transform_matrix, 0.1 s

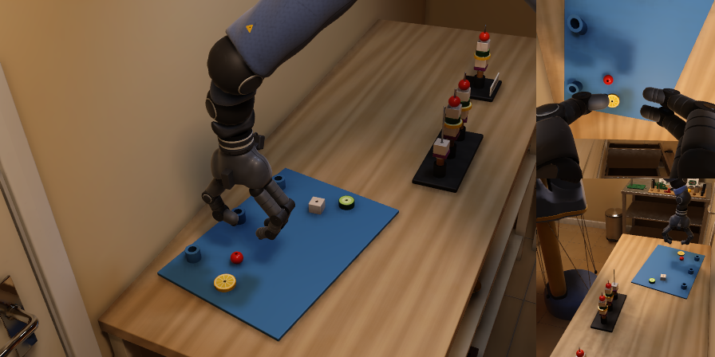R 557 -772 115, -2 1 -100, -83 55 2, 48, tips 0 -36 158, 15 34 160, -15 34 160. Base. Camera 546 177 897, -3 -81 -58, -99 9 -8
matrix: -0.550 -0.835 -0.021 0.557 -0.835 0.550 0.008 -0.772 0.005 0.022 -1.000 0.115; gripper: 0.048; thumb: 0.000 -0.036 0.158; index: 0.015 0.034 0.160; middle: -0.015 0.034 0.160
base: 0.000 0.000 0.000

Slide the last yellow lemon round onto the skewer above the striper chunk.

matrix: -0.550 -0.835 -0.013 0.596 -0.835 0.550 0.009 -0.752 0.000 0.016 -1.000 0.098; index: 0.015 0.035 0.160; middle: -0.015 0.035 0.160
